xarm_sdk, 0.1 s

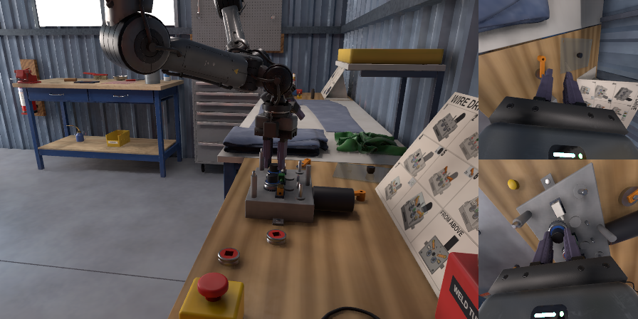R 253 33 85, 0 0 -100, 96 -28 0, 25. L 305 273 157, 62 0 -79, 74 -35 58, 24. Base. Camera 291 -775 359, -15 94 -31, 99 16 0
right.set_servo_cartesian([253.5, 32.5, 85.2, -179.9, 0.0, 74.0])
right.set_gripper_position(222)
left.set_servo_cartesian([304.9, 272.6, 157.2, 143.6, -12.4, 73.4])
left.set_gripper_position(216)
base.move(0.0, 0.0, 0.0)

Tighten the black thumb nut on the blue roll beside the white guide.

right.set_servo_cartesian([253.5, 32.5, 87.2, -179.8, 0.0, 74.1])
right.set_gripper_position(358)
left.set_servo_cartesian([305.0, 272.6, 157.2, 143.6, -12.4, 73.4])
base.move(0.1, 0.0, 0.0)
